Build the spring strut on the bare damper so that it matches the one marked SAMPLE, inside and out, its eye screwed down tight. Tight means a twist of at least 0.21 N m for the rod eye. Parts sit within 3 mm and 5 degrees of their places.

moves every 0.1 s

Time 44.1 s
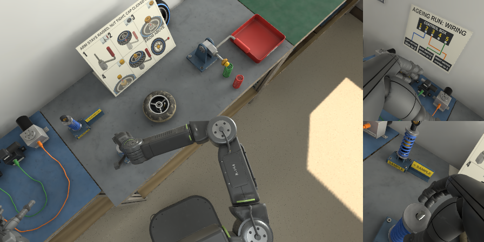C573 R435744300483598488440500580053t513506605i520571606m505571605r491535549l481534544e530688301 L381675245494554584599495510080t513510603i518411604m503411605r489410602l476412586e397661137

Rr500499505l500500503
R502499499499500500500l500500502
R502499497496501502500r500500503l500500501e501497500
R502498494490505504500r500500502l500500501
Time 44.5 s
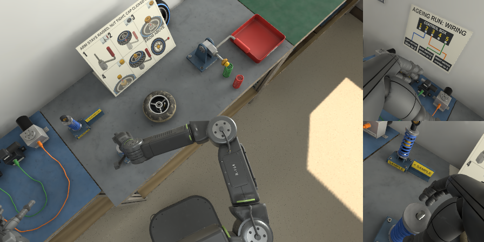C573 R435744300483598486440501580056t513505605i520573605m506573605r491534553l481534547e531688301 L381675245494554584599495510080t513510603i518411604m503411605r489410602l476412586e397661137

R502496489481509508500e509499503
R502493485472514511500r500500501l500500501e513501503
R502487481462519515500r500500501e519501504
R502479478452525518500l501500501e523501504
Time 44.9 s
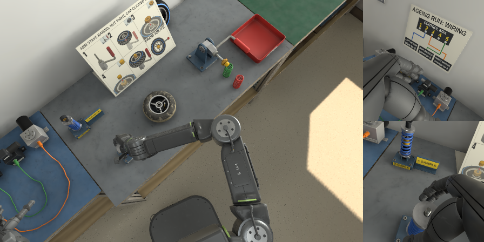C573 R434742295470589464450517585060t513505605i520573605m506580605r492534555l481533549e534688302 L381675246494554584599495510080t513510603i518411604m503411605r489410602l476412586e397661137

R503468477443531520500m499492500e529502504
R504455481433537521500m498486500e534501504
R507442489424542522500m496481500e538501503
R507431503416545523500m499496500l500499501e540502501
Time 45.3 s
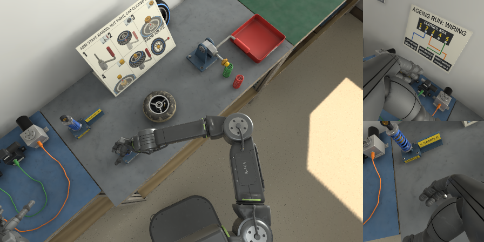C573 R434728288435541436472565570055t513505605i520573605m505572605r492534555l482533549e545688303 L381675245494554584599495510080t513510603i518411604m503411605r489410602l476412586e397661137

R510423520408548523500m500501500e543503499
R517420538401549523500m500504500e546504497
R528420554395549524500e549504494
R541426568390547526500e550506491
